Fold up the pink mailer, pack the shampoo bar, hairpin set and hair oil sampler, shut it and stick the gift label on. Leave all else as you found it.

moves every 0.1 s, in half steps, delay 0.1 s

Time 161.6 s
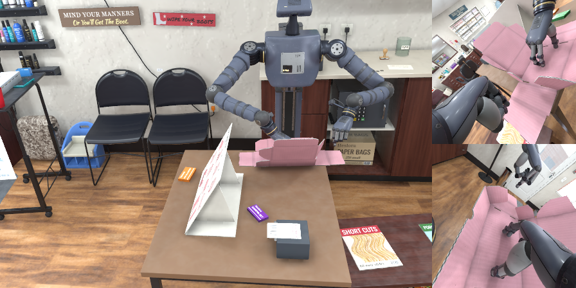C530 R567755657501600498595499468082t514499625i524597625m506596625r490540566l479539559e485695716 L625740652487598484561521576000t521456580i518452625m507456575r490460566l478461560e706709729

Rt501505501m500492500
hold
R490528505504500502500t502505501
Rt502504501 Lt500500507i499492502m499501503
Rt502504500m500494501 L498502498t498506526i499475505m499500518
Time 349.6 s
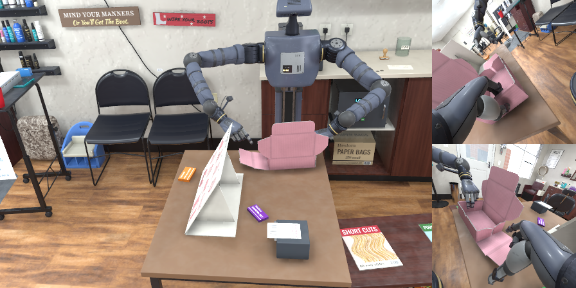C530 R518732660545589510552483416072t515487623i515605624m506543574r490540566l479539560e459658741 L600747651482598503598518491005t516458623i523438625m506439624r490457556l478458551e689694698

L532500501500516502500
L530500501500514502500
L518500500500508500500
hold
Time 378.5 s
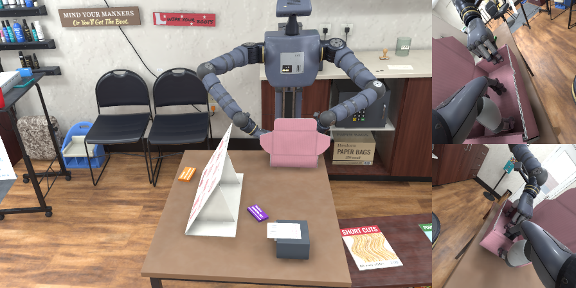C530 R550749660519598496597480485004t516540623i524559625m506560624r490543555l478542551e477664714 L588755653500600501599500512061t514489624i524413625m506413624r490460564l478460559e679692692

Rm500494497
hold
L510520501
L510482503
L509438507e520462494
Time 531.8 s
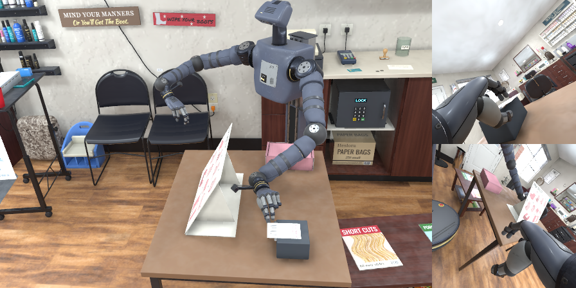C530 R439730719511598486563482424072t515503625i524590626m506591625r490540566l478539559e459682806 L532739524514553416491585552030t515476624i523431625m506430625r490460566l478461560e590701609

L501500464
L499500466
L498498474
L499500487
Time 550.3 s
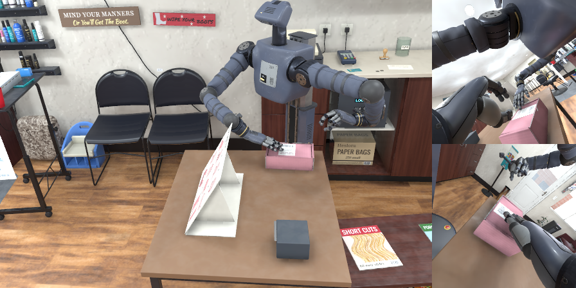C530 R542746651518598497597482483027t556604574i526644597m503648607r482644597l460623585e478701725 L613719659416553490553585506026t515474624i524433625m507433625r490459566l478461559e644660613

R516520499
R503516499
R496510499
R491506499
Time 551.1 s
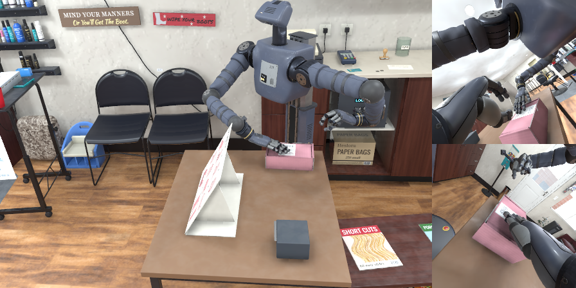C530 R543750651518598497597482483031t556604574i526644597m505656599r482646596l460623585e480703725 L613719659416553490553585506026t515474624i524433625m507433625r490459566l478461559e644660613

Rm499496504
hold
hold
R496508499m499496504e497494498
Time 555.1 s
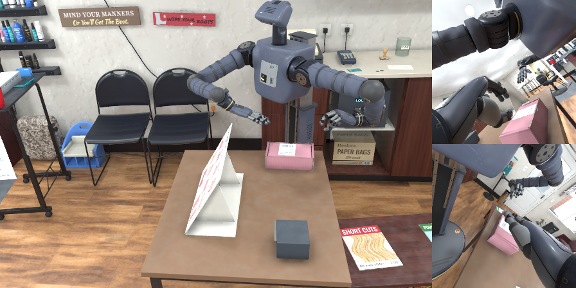C530 R524721672517598497597482482030t556604574i527645595m505653602r483645598l460623585e460689745 L613719659416553490553585506026t515474624i524433625m507433625r490459566l478461559e644659613

hold
hold
hold
R500500500
done
